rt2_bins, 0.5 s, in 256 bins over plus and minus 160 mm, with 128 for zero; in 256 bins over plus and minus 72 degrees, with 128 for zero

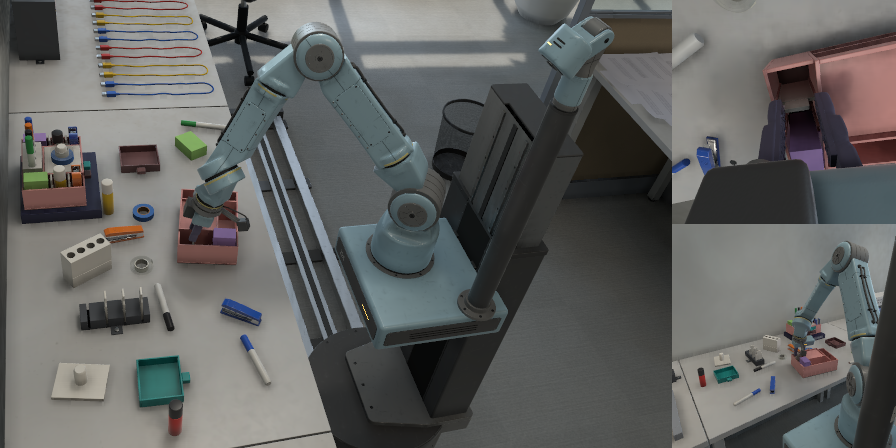R 535 -102 84, 26 -5 -96, -19 -98 0, 26. Base. Camera 774 1123 1313, -32 -67 -67, -94 28 16

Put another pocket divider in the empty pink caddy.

0 144 146 156 128 132 131 108 128 128 128
